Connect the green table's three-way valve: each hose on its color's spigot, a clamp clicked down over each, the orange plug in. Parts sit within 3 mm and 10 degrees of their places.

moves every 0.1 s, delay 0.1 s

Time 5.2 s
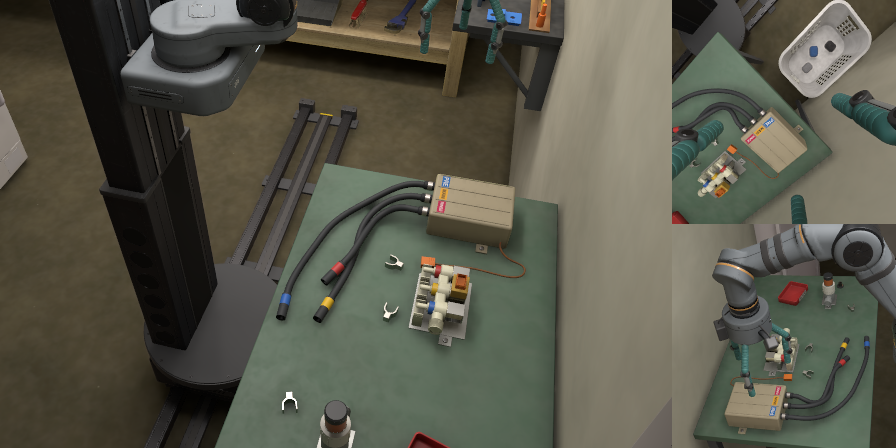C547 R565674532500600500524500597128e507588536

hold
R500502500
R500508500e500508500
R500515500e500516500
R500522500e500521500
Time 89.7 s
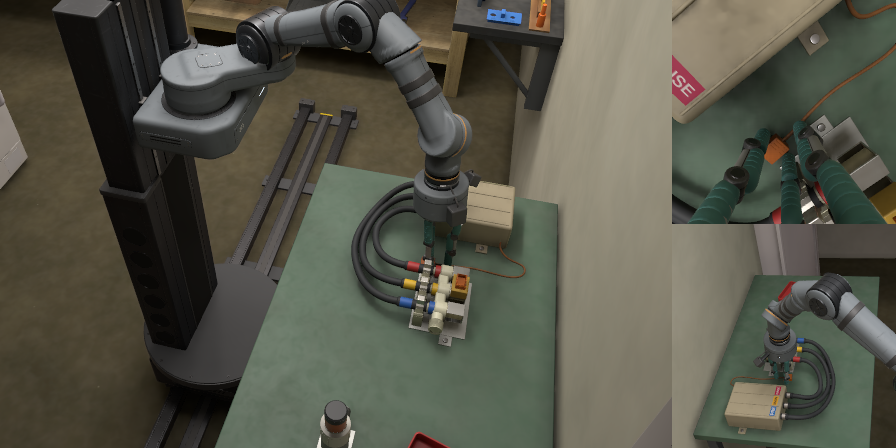C547 R558755466506599489599492487032e518645504

hold
R500500500500500500492
hold
hold
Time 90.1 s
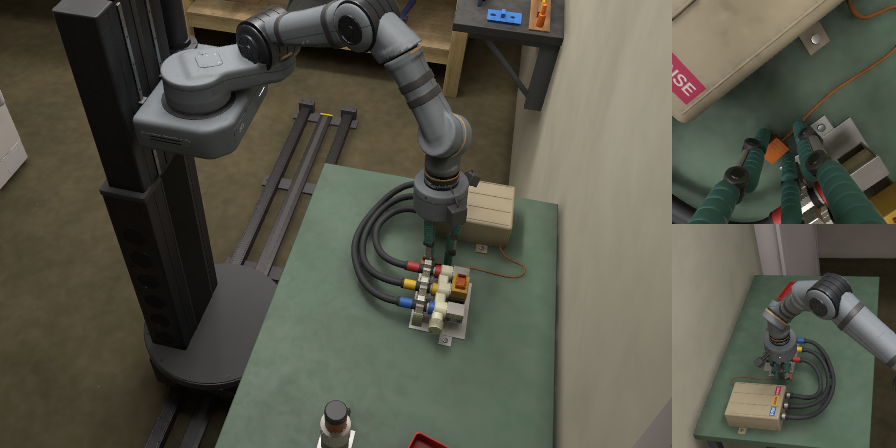C547 R558755466506599489599492487032e518645504

hold
hold
hold
R500495500500500500488
R500488500
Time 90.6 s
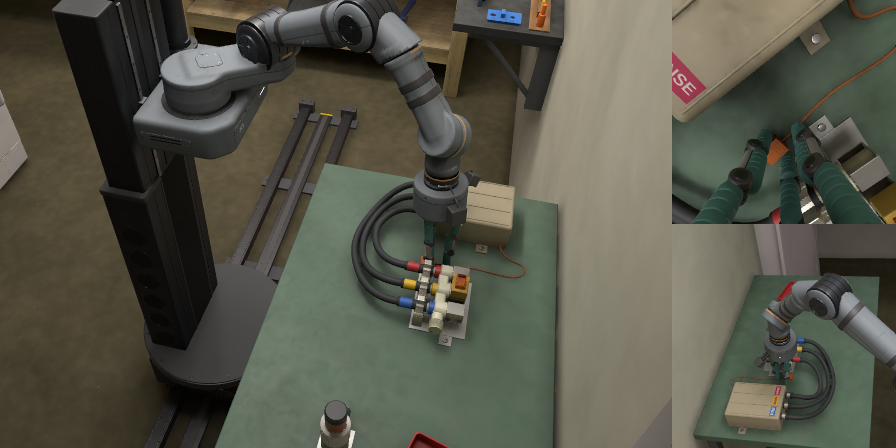C547 R558755466506599489599492487027e518645504

R500478500
R500471500500500499500
R501469498501500495500
R501474497503500491500
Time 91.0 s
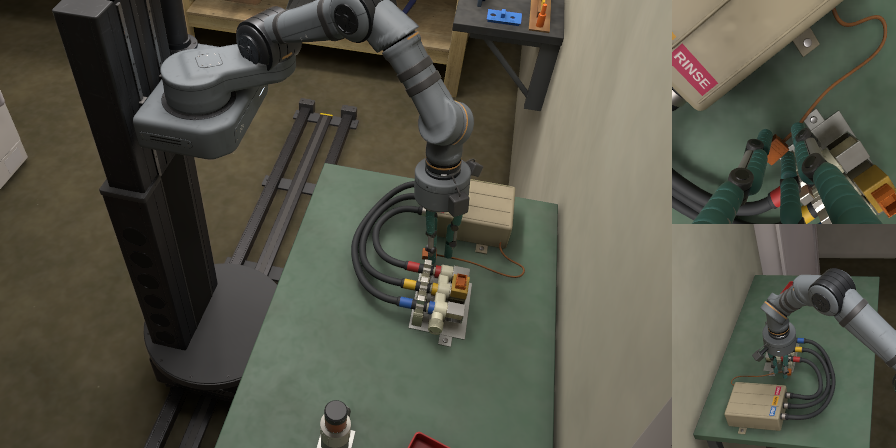C547 R558746466507599488599491487026e516639506

R502481494505499486500
R503486491505499483500
R503488488503500481500e476496492
R503489487502501481500e477503494
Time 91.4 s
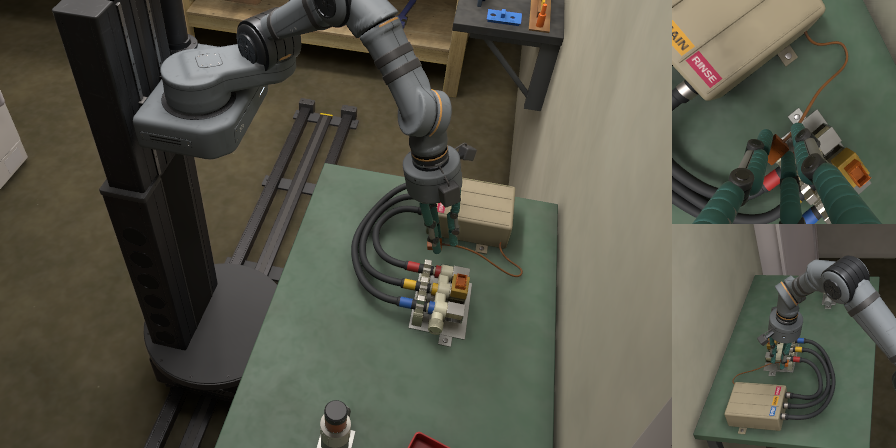C547 R559737464526596494596474487026e507633504

R503489487501501481500e478506494
R503489487501501481500
R503490487500502480500
R503491486499502480500
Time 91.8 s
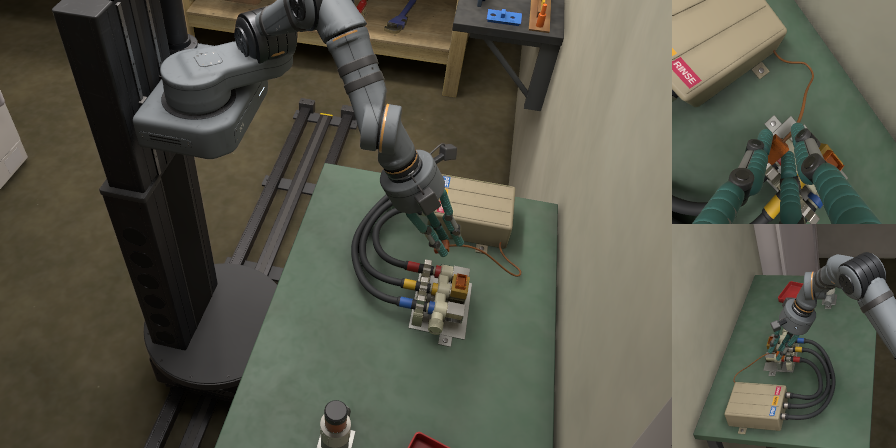C547 R560732458551586496585449485026e498634502

R503491487498502481500
R503492487498503481500
R502493487497503481500
R501494487496503481500
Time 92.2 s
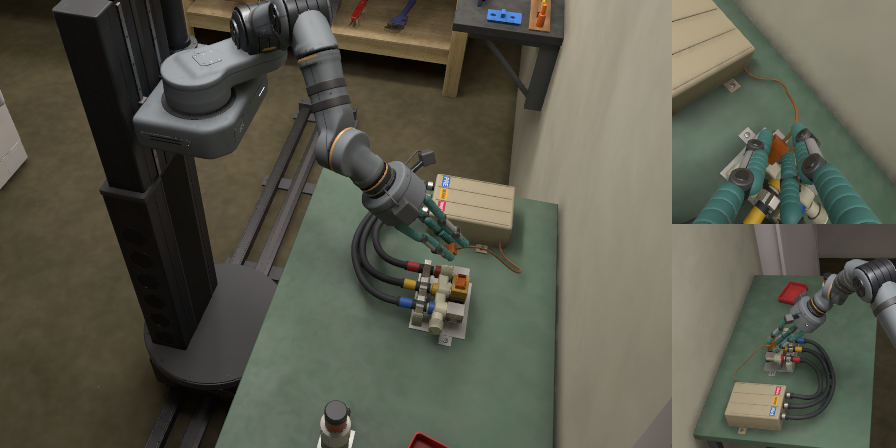C547 R561729453573568492566427483026e489641500

R501495487496503481500
R502495487496502481500
R501496487495502481500
R501497488494503481500
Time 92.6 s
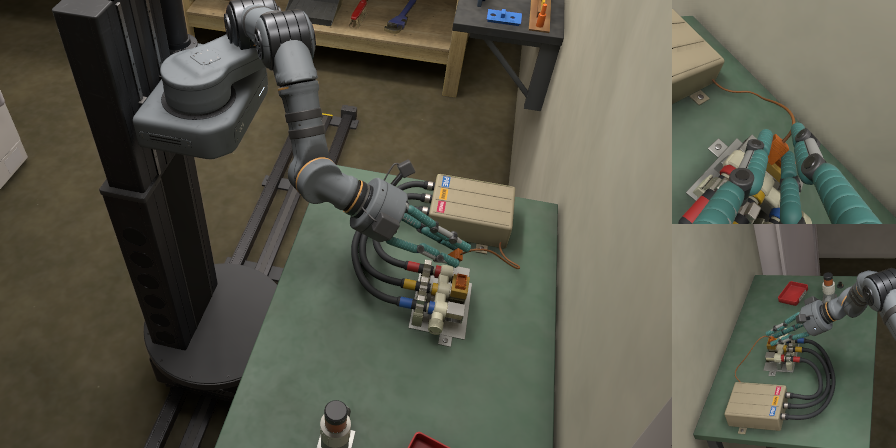C547 R562726447588545486543411485026e483652497

R500498489494503482500e495533489
R500499489494502482500e497536488
R500500490493502482500e498541490
R499501493493502482500
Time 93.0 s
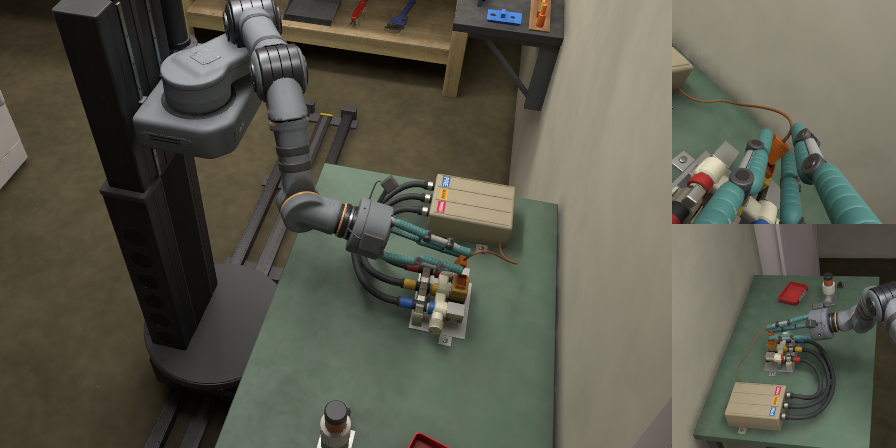C547 R562725442596518480517402492026e481666492

R499501496494502485500
R500503498495501488500
R501505500497501493500
R500506500
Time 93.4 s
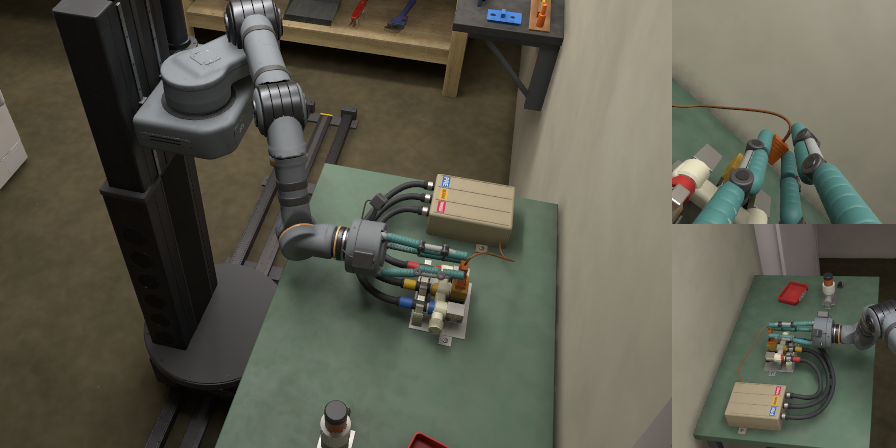C547 R562726439597495477495400501026e480683490

R500503500500500500500
hold
R500500500
hold
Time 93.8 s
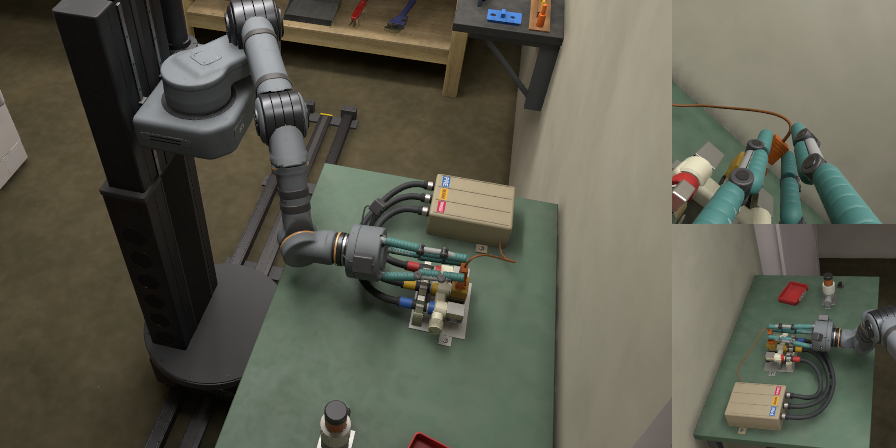C547 R562727439597492477492400502026e481686490

hold
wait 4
R500502500500500499500
R500505500
R500506500501500499500
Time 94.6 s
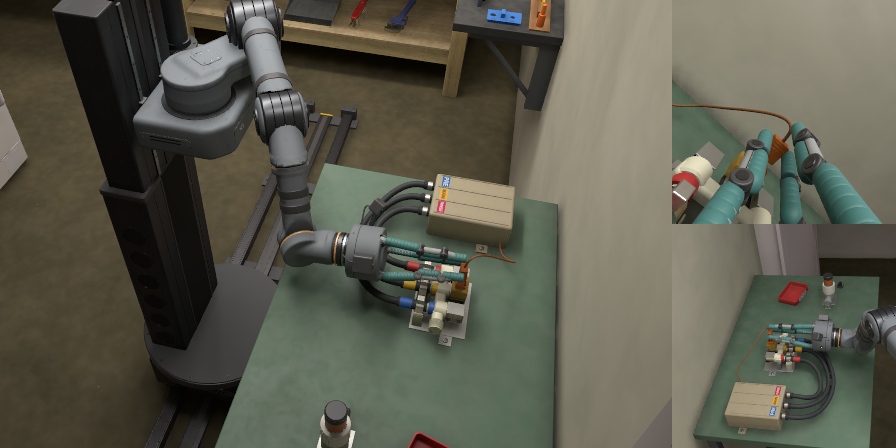C547 R562728440597492477492400502026e481686490

R500506501
R500506501
R500507500
R500508500500500501500
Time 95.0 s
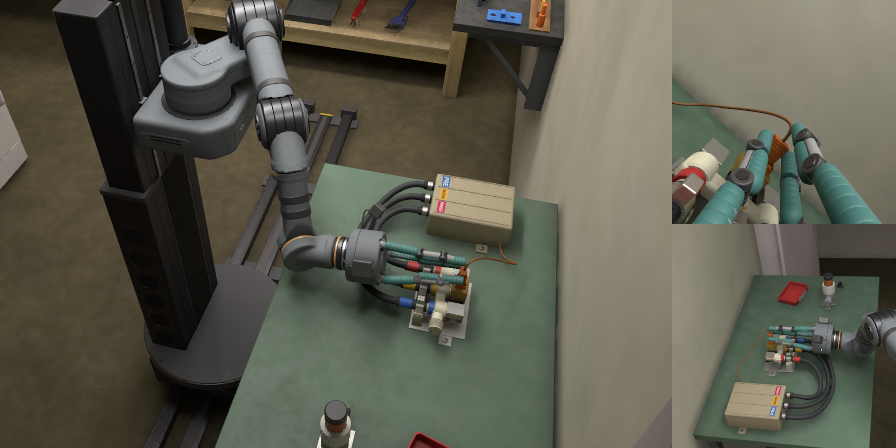C547 R562730440597491477491400501026e481689490

R500511500500500502500
R500514500501500504500
R501518500
R501521500502499507500
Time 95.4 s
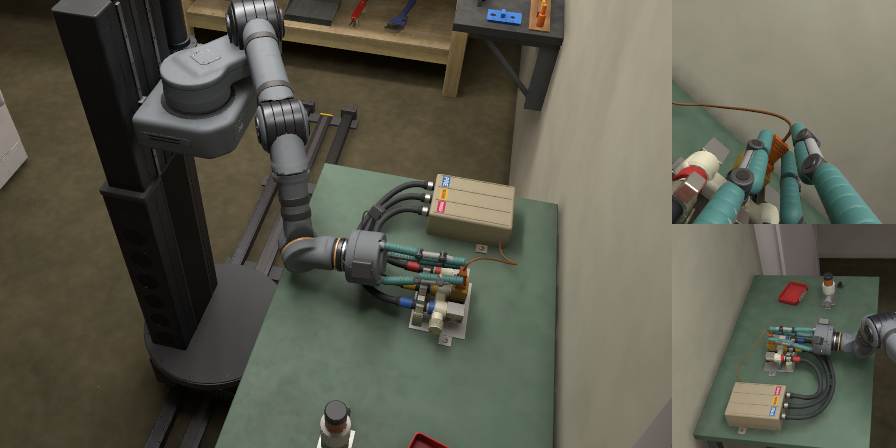C547 R562730440597489477489401502025e482691490

R501524500502499508500
R501526500
R501526500502499508500
R501526500
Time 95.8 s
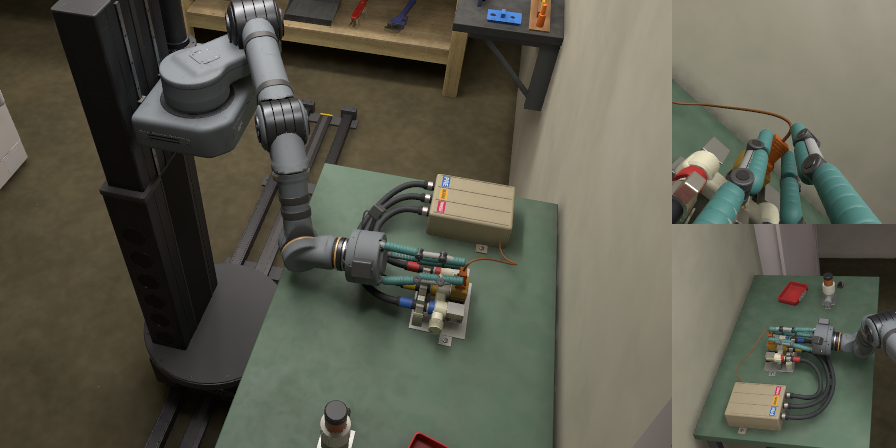C547 R562730440597489476489401502025e482691490

hold
hold
hold
hold
hold
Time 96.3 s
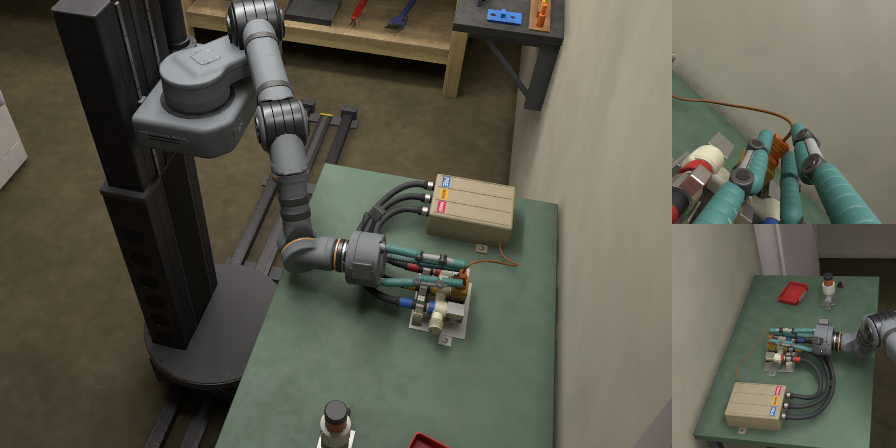C547 R562732440597492477492400502025e482691489

R500513500502500503500
R500507500501500501500
R500503500501500500500
R500500500501500500500
R500499500
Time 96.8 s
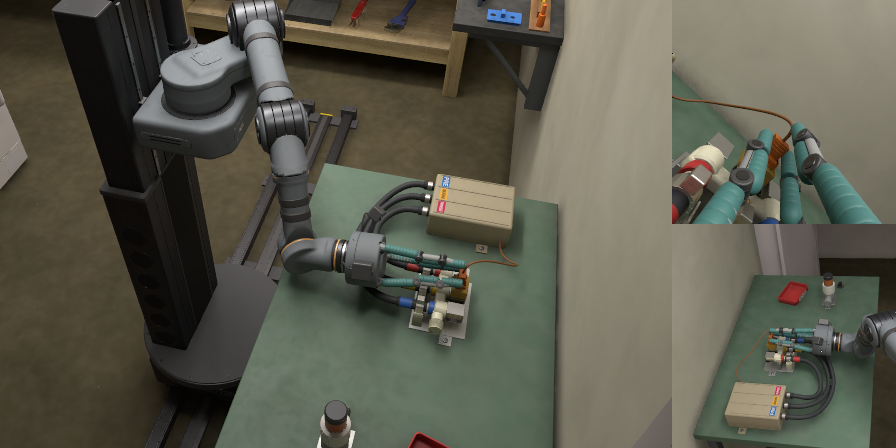C547 R562732440597491477491400502026e481691489

hold
R500499500500500499500
hold
hold
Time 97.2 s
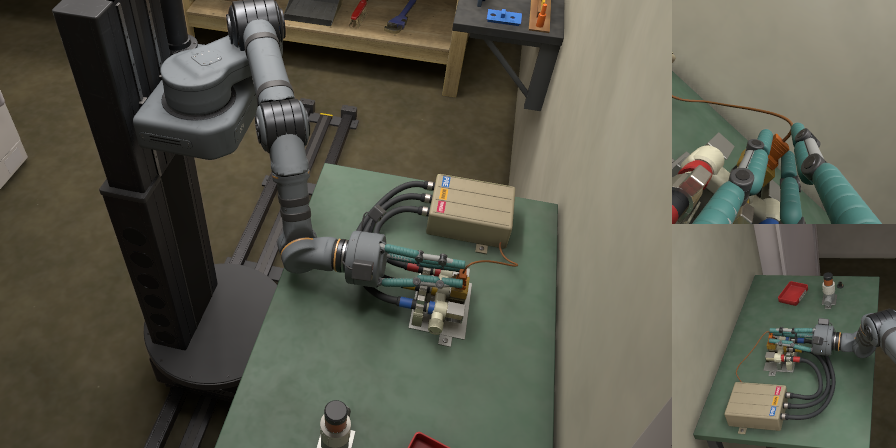C547 R562732440597492477492400501026e481690489

hold
R500500500500500499510
hold
R500501500
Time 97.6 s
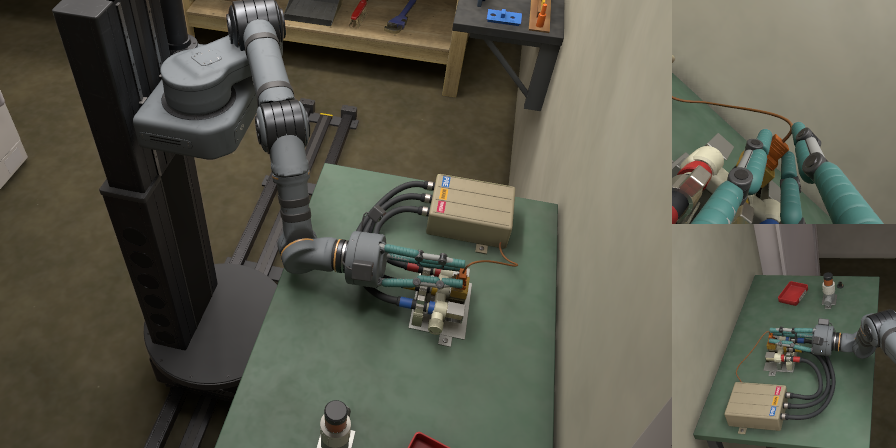C547 R562732440597491477491400501030e481691489

hold
hold
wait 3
R495500501500500500540
R490499503500500500540
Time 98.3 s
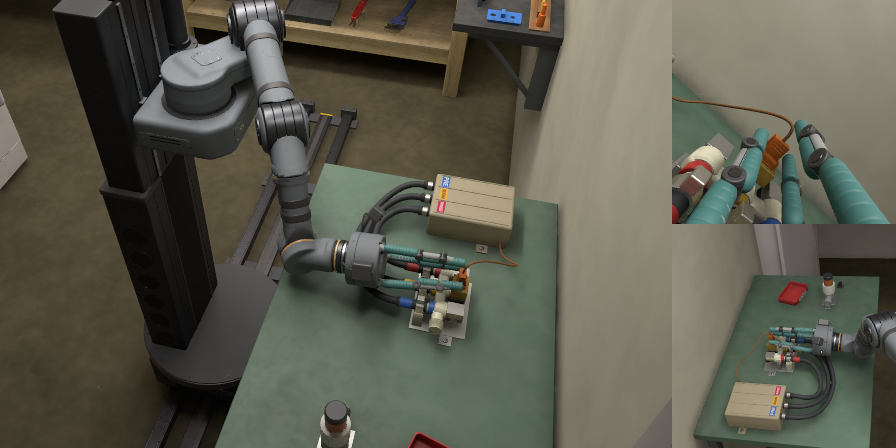C547 R562732440597491477491400501036e481691489

R485496504500500500540
R484492504500500500540
R485485503500500500540e490480498
R487478503500500500540e492471495
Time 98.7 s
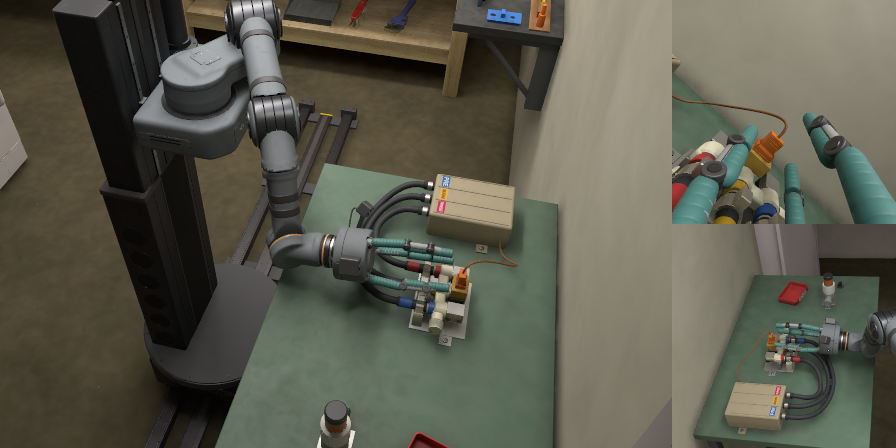C547 R556729441597491477491400501064e477688490

R487471503500500500540
R486467503500499500532
R486466504e494461491
R487470503e496462487
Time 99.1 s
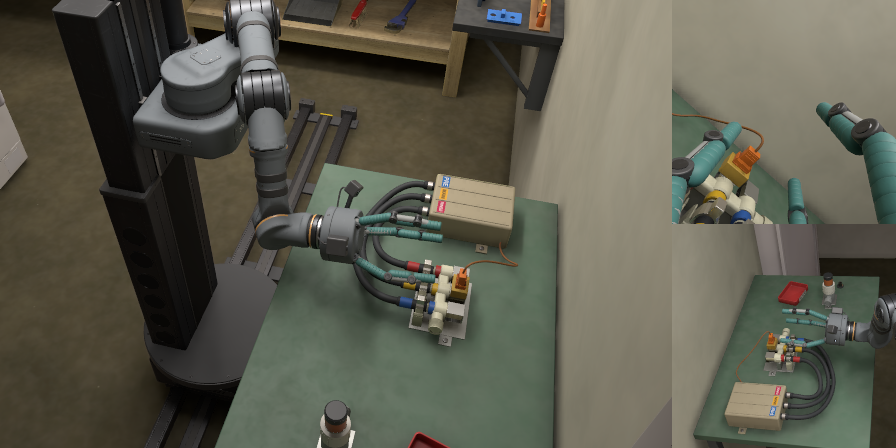C547 R550717443597491477491400501100e473675490

R492479501e496476493
R495486502e497488497
R497493501
hold
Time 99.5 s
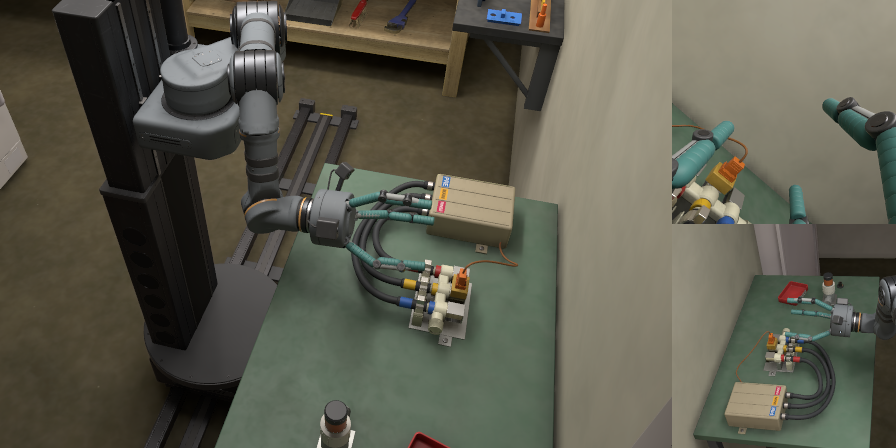C547 R546708443597491477491400501110e472663487

hold
hold
hold
hold
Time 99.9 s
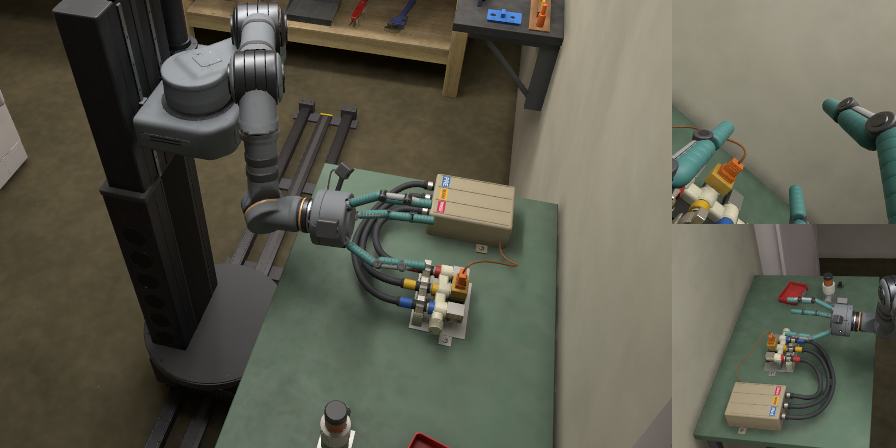C547 R546708443597491477491400501110e472663487

hold
hold
hold
hold
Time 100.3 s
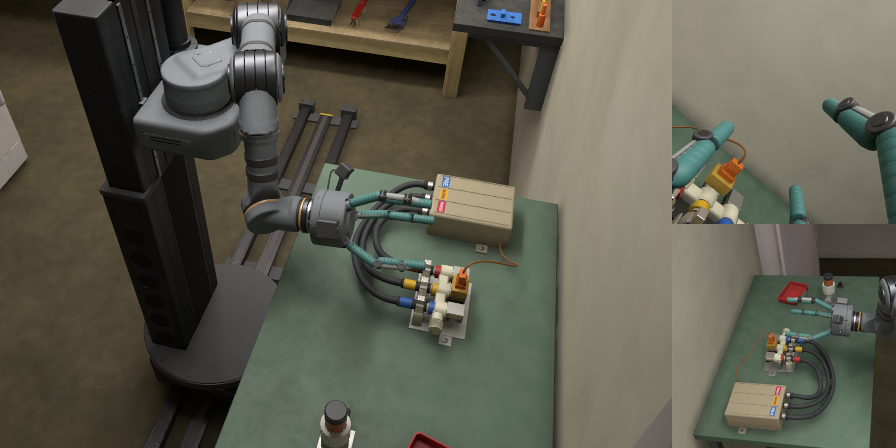C547 R546708443597491477491400501110e472663487

hold
hold
hold
hold
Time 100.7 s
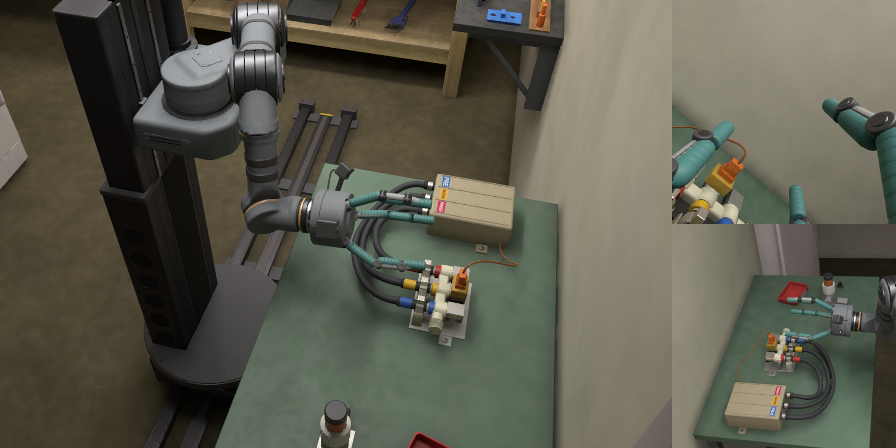C547 R546708443597491477491400501110e472663487

done
